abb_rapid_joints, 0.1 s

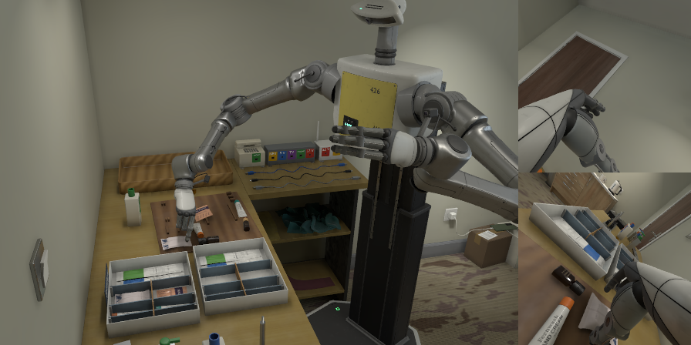R joints 27 61 -48 97 81 -37 -44, 599 -345 57, 17 -4 -99, 41 91 3, 50, tips 11 4 135, 17 94 137, 7 47 79, -11 43 70. L joints 7 67 0 128 9 -18 135, 592 326 610, 54 -84 -2, -79 -50 -35, 104, tips 9 10 133, 25 -112 135, 7 -113 135, -11 -113 131. Torso joints 860. Base. Camera 1276 918 930, -57 -71 -41, -79 62 1
T_ROB_R: MoveAbsJ [26.6,61.0,-48.5,96.7,81.3,-37.3,-44.5], vmax, fine, tool0;
T_ROB_R: g_MoveTo 50.2;
T_ROB_R: Set_thumb [10.9,4.3,135.4];
T_ROB_R: Set_index [16.6,94.4,136.8];
T_ROB_R: Set_middle [6.5,47.0,78.9];
T_ROB_R: Set_ring [-10.8,43.5,70.0];
T_ROB_L: MoveAbsJ [6.9,66.8,0.1,128.3,9.0,-17.9,134.7], vmax, fine, tool0;
T_ROB_L: g_MoveTo 103.7;
T_ROB_L: Set_thumb [8.8,9.9,133.1];
T_ROB_L: Set_index [24.9,-112.5,134.8];
T_ROB_L: Set_middle [6.5,-112.5,135.3];
T_ROB_L: Set_ring [-11.4,-113.2,131.3];
Set_torso [859.7];
Set_base [0.0,0.0,0.0];

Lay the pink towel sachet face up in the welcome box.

T_ROB_R: MoveAbsJ [26.6,61.1,-48.5,96.9,81.0,-37.3,-44.1], vmax, fine, tool0;
T_ROB_R: g_MoveTo 61.7;
T_ROB_R: Set_thumb [10.3,-2.3,134.0];
T_ROB_R: Set_index [16.5,104.4,135.3];
T_ROB_R: Set_middle [6.2,46.9,80.7];
T_ROB_R: Set_ring [-10.8,43.9,71.8];
